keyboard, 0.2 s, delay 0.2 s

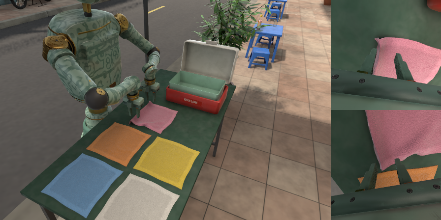R -166 793 1045, 1 100 1, 91 0 -42, 40. L -81 794 1215, 1 100 0, 90 -1 -43, 40. Base. Camera 854, 1 59 81, 100 -2 0

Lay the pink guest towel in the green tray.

R> d18 r15 s8 L> d18 r15 s8
